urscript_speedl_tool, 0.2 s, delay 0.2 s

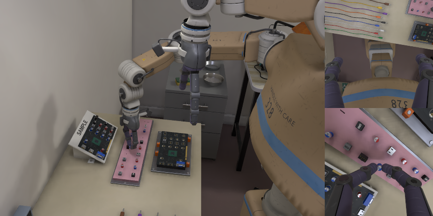R -78 787 962, 0 100 0, 50 0 -87, 5, tips 0 -10 146, 0 12 146. L 80 378 630, 0 100 0, -11 0 99, 126, tips 0 75 146, 0 -74 147. Base. Camera 848, 3 54 84, 100 -6 0

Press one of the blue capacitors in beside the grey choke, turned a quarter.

speedl(in_tool([0.188, -0.041, 0.002, -0.02, 0.01, 1.94]), a=5) # right
rq_move(255) # right
set_thumb([0.000, 0.000, 0.000]) # right
set_index([0.000, 0.000, 0.000]) # right
speedl(in_tool([-0.002, 0.002, -0.001, 0.00, 0.00, 0.00]), a=5) # left
rq_move(0) # left
set_thumb([0.000, 0.000, 0.000]) # left
set_index([0.000, 0.000, 0.000]) # left
set_base([0.000, 0.000, 0.00])
